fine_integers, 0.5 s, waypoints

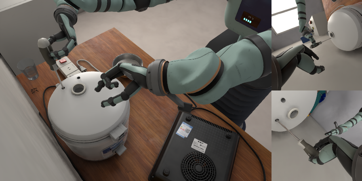R 741 -272 395, 97 25 -9, -25 97 -2, 23, tips 13 20 105, 19 56 106, 4 56 105. L 723 -47 427, 85 -25 -47, 28 96 0, 15, tips 13 -20 104, 13 -59 105, 5 -37 62. Camera 834 185 778, -39 -45 -80, -76 65 1
74140,-27191,39481,-2191,16453,1766,2328,1265,1970,10480,1919,5563,10563,444,5553,10515,72315,-4666,42719,2935,20414,-1766,1536,1285,-1991,10438,1259,-5895,10504,505,-3678,6249

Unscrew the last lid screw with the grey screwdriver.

74545,-27153,39878,-531,16865,15,847,1529,3770,9985,1907,4533,10266,554,4949,10314,72428,-4720,42643,2938,20422,-1768,1511,1296,-1987,10440,1242,-5918,10505,499,-3675,6276
